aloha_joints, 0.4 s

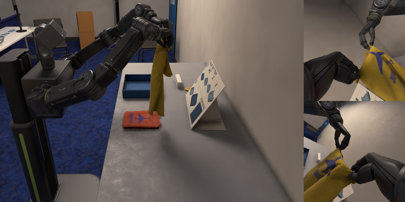R joints 115 28 -65 56 108 -68 -17, 621 -99 487, 31 39 -87, 53 69 50, 0, tips 15 35 104, 18 49 107, 4 46 106, -11 38 102, -23 40 91. L joints 120 24 -77 56 114 -60 -11, 622 41 487, 31 -39 -87, -54 68 -50, 0, tips 13 -32 104, 19 -43 106, 2 -41 106, -11 -38 102, -23 -40 92. Torso joints 609. Base. Camera 529 -1253 808, 3 89 -46, 100 -3 1
[2.090, 0.418, -1.336, 0.982, 1.985, -1.044, -0.197, 0.00, 0.013, -0.032, 0.104, 0.019, -0.043, 0.106, 0.002, -0.041, 0.106, -0.011, -0.038, 0.102, -0.023, -0.040, 0.092, 2.001, 0.489, -1.131, 0.970, 1.893, -1.186, -0.289, 0.00, 0.015, 0.035, 0.104, 0.018, 0.049, 0.107, 0.004, 0.046, 0.106, -0.011, 0.038, 0.102, -0.023, 0.040, 0.091, 0.609, 0.000, 0.000, 0.000]

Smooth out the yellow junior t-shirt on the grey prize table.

[2.089, 0.419, -1.335, 0.982, 1.986, -1.044, -0.199, 0.00, 0.018, -0.068, 0.082, 0.014, -0.018, 0.092, 0.004, -0.029, 0.099, -0.011, -0.038, 0.102, -0.023, -0.040, 0.092, 2.001, 0.487, -1.131, 0.968, 1.893, -1.186, -0.289, 0.00, 0.018, 0.070, 0.082, 0.016, 0.024, 0.094, 0.004, 0.034, 0.099, -0.011, 0.039, 0.102, -0.023, 0.040, 0.091, 0.609, 0.018, -0.108, 0.003]
